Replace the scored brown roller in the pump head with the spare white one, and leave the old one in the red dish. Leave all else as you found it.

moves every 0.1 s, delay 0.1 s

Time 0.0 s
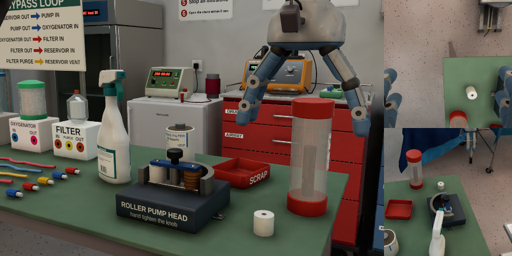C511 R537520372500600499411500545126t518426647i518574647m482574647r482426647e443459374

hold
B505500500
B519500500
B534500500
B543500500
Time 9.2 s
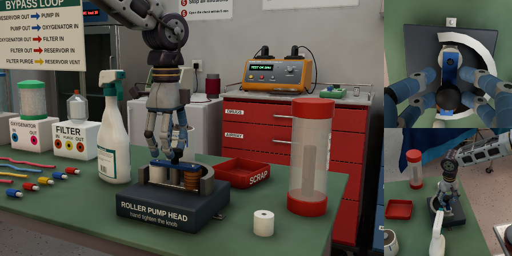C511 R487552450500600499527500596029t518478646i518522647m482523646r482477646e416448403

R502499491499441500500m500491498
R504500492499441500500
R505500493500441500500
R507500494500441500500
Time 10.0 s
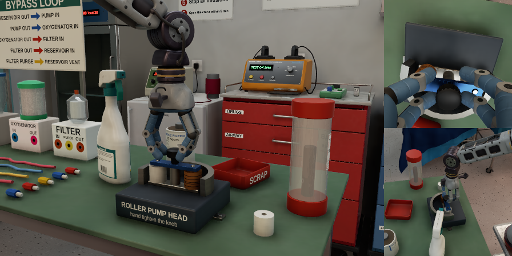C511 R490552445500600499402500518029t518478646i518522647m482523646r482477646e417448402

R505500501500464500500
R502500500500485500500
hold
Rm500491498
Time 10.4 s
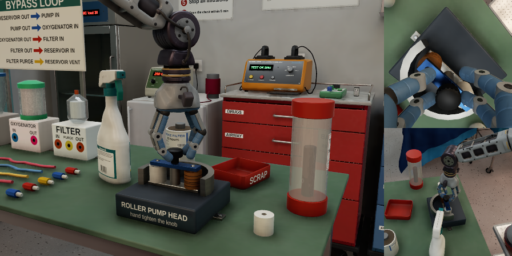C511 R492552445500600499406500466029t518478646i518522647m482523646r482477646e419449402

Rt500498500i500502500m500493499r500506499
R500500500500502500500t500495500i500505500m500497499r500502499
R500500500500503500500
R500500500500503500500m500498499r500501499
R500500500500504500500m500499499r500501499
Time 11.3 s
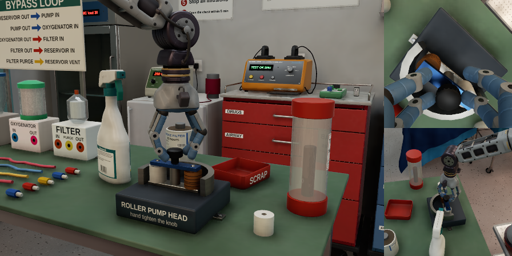C511 R492552445500600499403500476039t518473646i518527647m482524646r482475646e419449402

R491500501500561500500r500498501
R491500503501563500500m500502501r500498501
R492500505501563500500m500502501r500498501
R494500507500563500500
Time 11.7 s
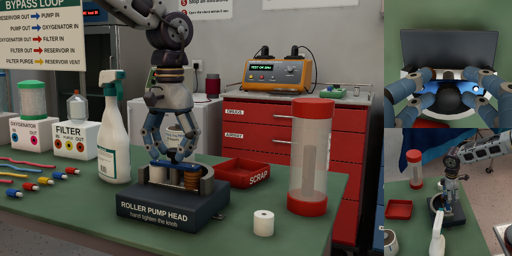C511 R489552445500600499414501551039t518473646i518527647m482526646r482474646e416448401

R496500508500563500500
R497500509500563500500
R499500509501564500500
R501500510500564500500
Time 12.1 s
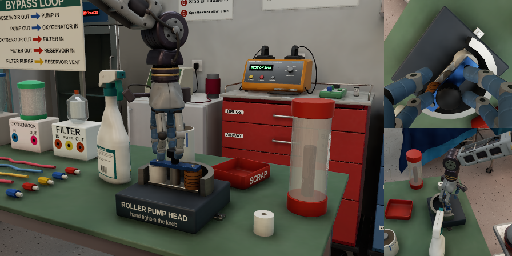C511 R487551448501600499485501599039t518473646i518527647m482527647r482473647e416448402

R503499509500563500500
R505500508500563500500
R507500506501564500500
R508500505501564500500
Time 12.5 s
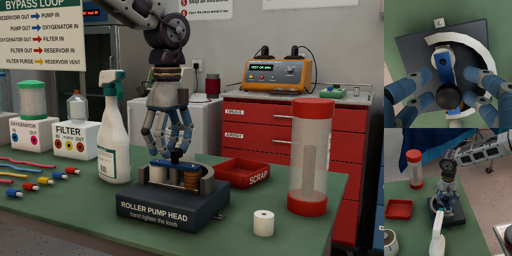C511 R487551452500600499559501580039t518473646i518527647m482527647r482473647e418449404

R509500503500563500500
R510501501500563500500
R510500498500563499500
R509500496500563499500
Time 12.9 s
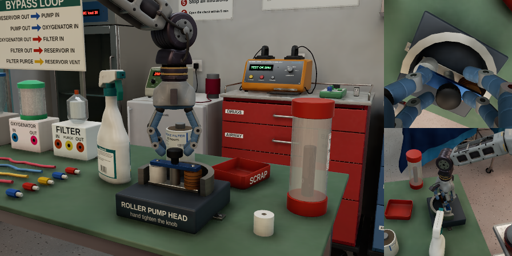C511 R491551453500600499600500493039t518473646i518527647m482527647r482473647e421449406

R507500495500563500500
R507500494500564500500
R505499492500564499500
R503500491500563499500
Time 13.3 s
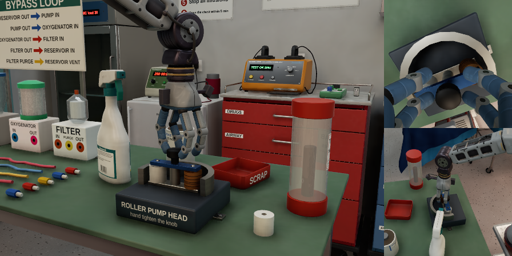C511 R495551451500600499556499417039t518473646i518527647m482527647r482473647e422450406

R500500490500563500500
R499500491500563500500
R497500491500563500500
R495500492500559500500
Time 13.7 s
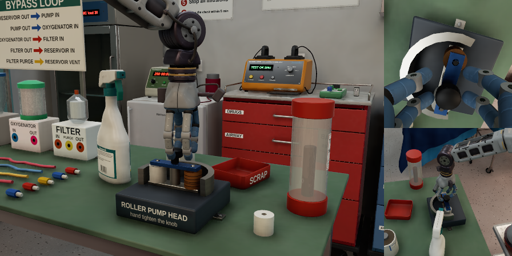C511 R495551448500600499471499404039t518473646i518527647m482527647r482473647e422449404

R496500495500539500500
hold
hold
R500500500500500500500
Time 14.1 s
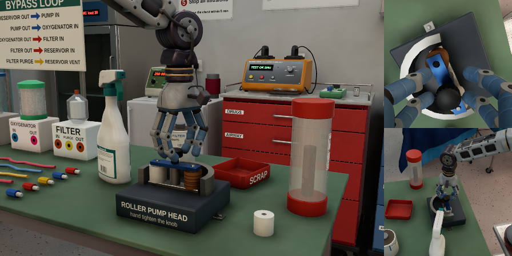C511 R494551446500600499424500435039t518473646i518527647m482527647r482473647e420449403

hold
Rt500501500i500498500m500498500r500502500
R500500500500498500500t500505500i500495500m500495500r500505500
R500500501500496500500t500504499i500494498m500493498r500506498
R501500501500494500500t500501500i500499500m500499500r500501500
R501500502500489500500t500500501i500499500m500499500r500501500
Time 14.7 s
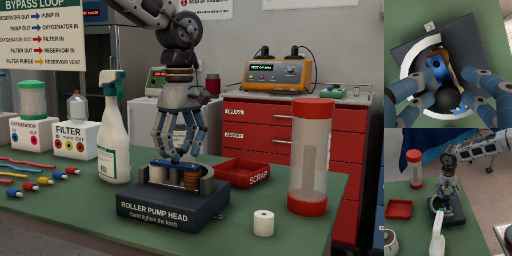C511 R494551446500600499426500433031t518476646i518523646m482524647r482476647e420449403

R503500504500470500500t500506498i500492498m500489497r500510497
R504500507500450500500t500513496i500482494m500480493r500520494
R504500508500439500500t500514494i500480492m500477491r500523491
R502499509500437500500t500495502i500507503m500499500r500501501
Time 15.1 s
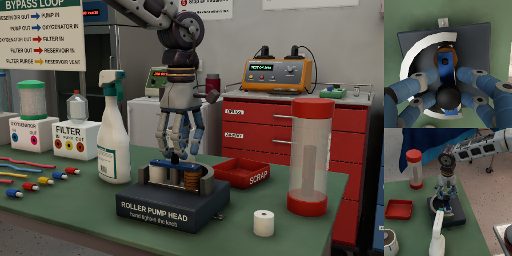C511 R495551447500600499458499409017t518482644i518515644m482523646r482477646e421449404

R500499509500437500500r500500501
R498499509500436500500
R495500508500436500500m500498500r500502500
R493500507500436500500
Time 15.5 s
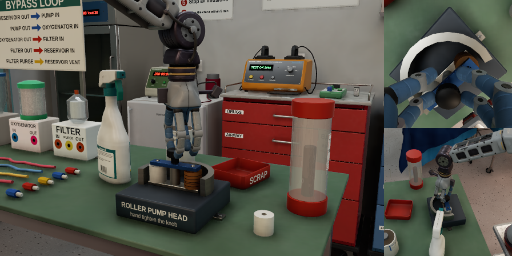C511 R495551451500600499544499410026t518478646i518520646m482524647r482476647e422450405

R492500505500437500500r500503499
R492500504500437500500m500497499r500503499
R491500502500436500500
R490500500500436501500m500497499r500504499
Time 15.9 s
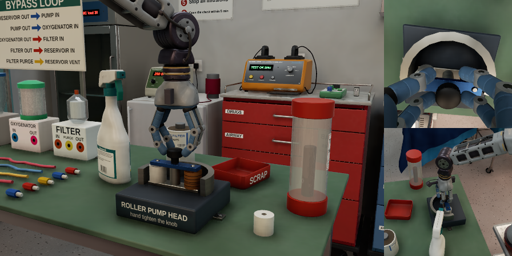C511 R492551453501600499598499478028t518478646i518522647m482524647r482476647e421449406

R491500497499437501500m500497499
R492500495500437500500m500496499r500504499
R493500493500436500500
R494499492500436500500r500505499
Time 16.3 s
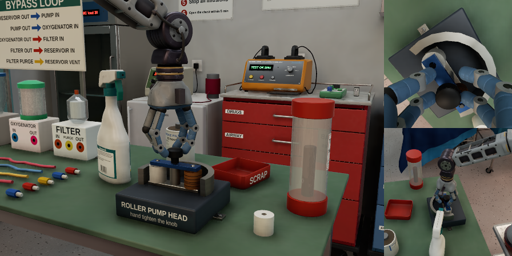C511 R488551452500600499578500563028t518478646i518522647m482524647r482476647e418449404

R497500491499436500500m500495499
R499500491500437500500
R501500491500437501500
R502499491499436500500m500494499
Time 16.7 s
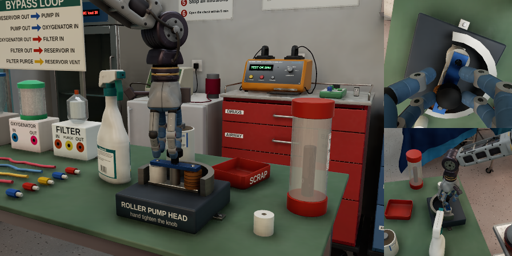C511 R487551449500600499500501600028t518478646i518522647m482524647r482477647e416448402

R505499492499436500500r500505498
R506499493500436500500
R508500494500436500500m500494499
R509500496500436500500
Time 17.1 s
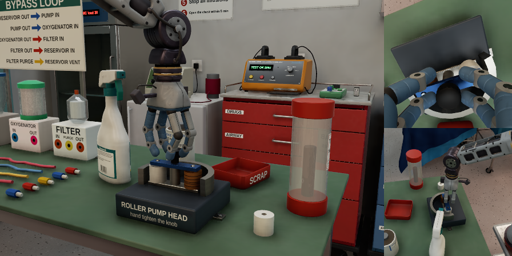C511 R488551446500600499422500562028t518478646i518522647m482524647r482477647e416448401

R510500498499437500500r500506498
R509500500499441500500m500493498
R506500501500461500500
R502500500500484500500r500506499
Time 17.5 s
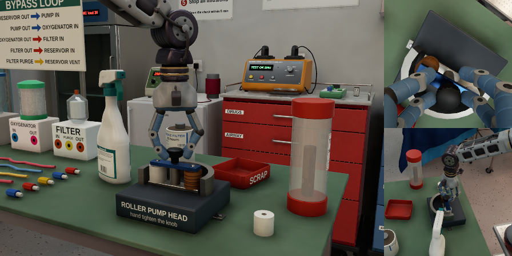C511 R492551445500600499402500479028t518478646i518522647m482524647r482477646e418448402

hold
Rm500492498
Rt500498500i500502500m500494498r500505498
R500500500500502500500t500495500i500506500m500498498r500501499
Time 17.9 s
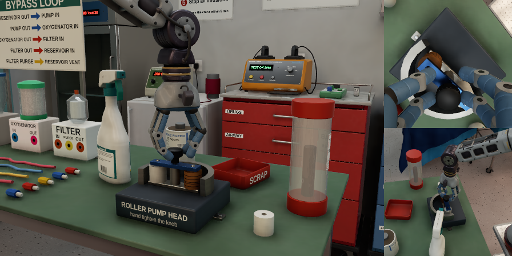C511 R492551445500600499406500466028t518478646i518522647m482523647r482476647e419449402

R500500500500503500500m500499498
R500500500500505500500m500500499r500500499
R498499499500511500500m500500499r500499499
R495499499500530500500
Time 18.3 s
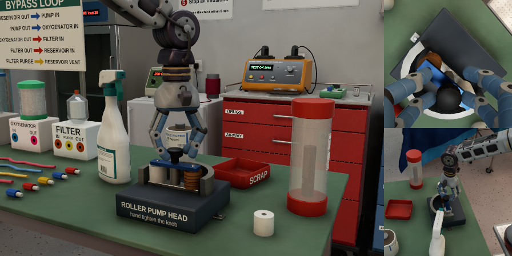C511 R492551445500600499404500471039t518473646i518528647m482525646r482476646e419449402

R492500500500550500500m500500499r500498500
R491500502500561499500m500501500r500498501
R491500503500563499500m500502501r500498501
R492500505501564500500m500502501
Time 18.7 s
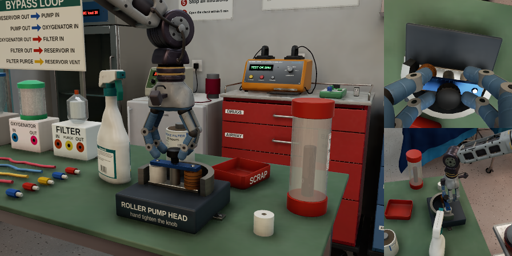C511 R490551445500600499404501529039t518473646i518528647m482525645r482474646e417448401

R494500507501564500500m500502501
R495500508500564500500
R497500509500563500500
R500501509500563500500
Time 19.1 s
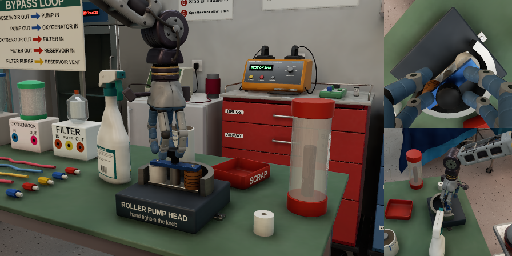C511 R487551448500600499474501596039t518473646i518528647m482527646r482473646e415448401

R501500510501564500500
R503500509501564500500
R505500508500564500500
R507501507500563500500
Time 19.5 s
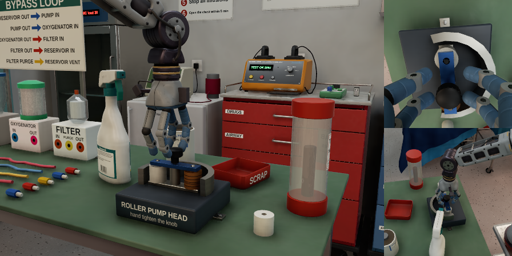C511 R487551451500600499559500581039t518473646i518528647m482527646r482473646e417448403

R508500505500563500500
R509500502500564500500
R510500501500564500500
R509500499500564499500
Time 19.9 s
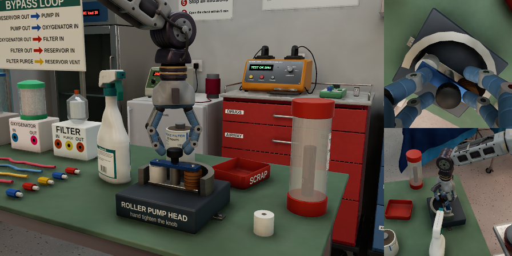C511 R491551453500600499600500504039t518473646i518528647m482527646r482473646e420449405

R509500497500563499500
R508500495500563499500
R507500493500564499500
R505500492500564499500
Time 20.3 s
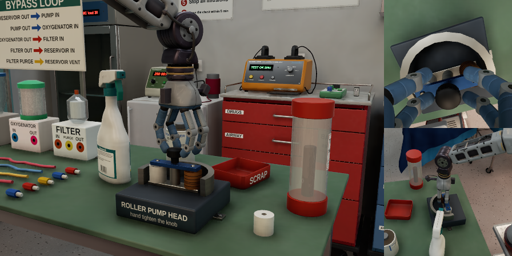C511 R494551452500600499566499425039t518473646i518528647m482527646r482473646e422450406

R503500491501563500500
R500500491501563500500
R499500490500564500500
R497500491499564500500
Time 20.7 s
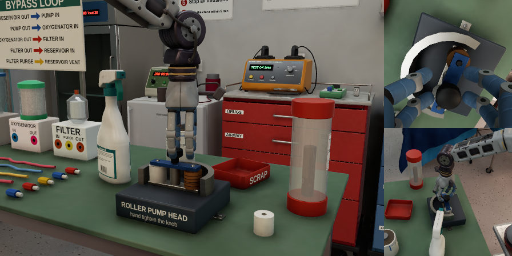C511 R495551448500600500482500402039t518473646i518528647m482527646r482473646e422449405

R495500492500559500500
R496500495500538500500
R499500498500516500500
hold
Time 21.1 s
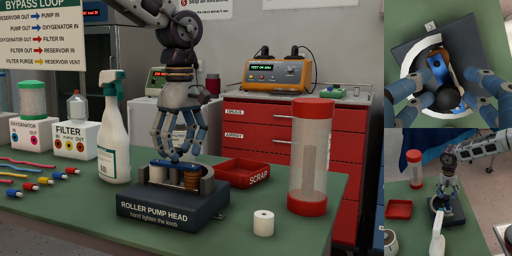C511 R494551445500600499425500434039t518473646i518528647m482527646r482473646e420449403

hold
R500500501500498500500t500501500i500498500m500499500r500501500
R500500501500496500500t500505500i500495500m500495500r500505500
R500500501500494500500i500495500
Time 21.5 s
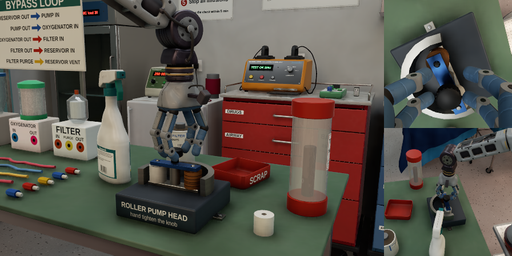C511 R494551446500600499425500434038t518473646i518527647m482527646r482473646e420449403

R501500501500489500500t500502500i500495499
R503500504500470500500t500506498i500489497m500489497r500511497
R504500507500450500500t500511496i500483494m500482494r500518494
R503500509500439500500t500499501i500502501m500499500r500501500
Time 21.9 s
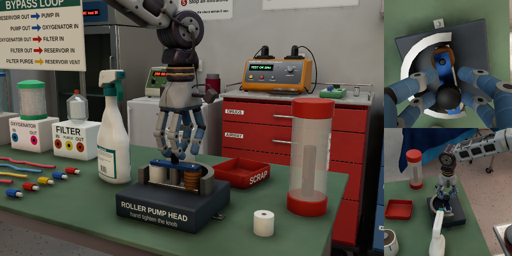C511 R495551447500600499448499415022t518480645i518518645m482524646r482477646e421449403

R502500509500437500500t500495502m500499500
R499500509500436500500m500498500
R498500509500436500500r500502500
R495499508500436500500m500497500
